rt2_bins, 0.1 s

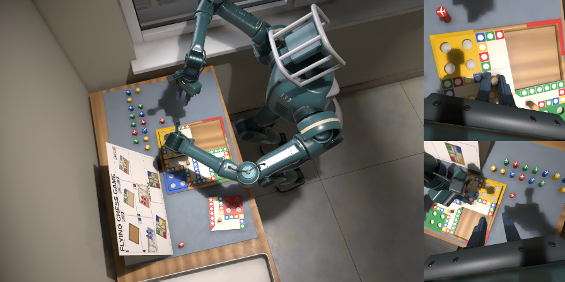R 492 -113 213, 38 18 -91, 44 -90 0, 32. L 532 9 57, -19 -31 -93, -88 47 3, 15. Base. Camera 592 671 1576, -11 -38 -92, -95 31 -2

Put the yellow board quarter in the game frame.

0 128 128 128 128 128 128 181 128 128 126 128 128 128 255 128 128 128
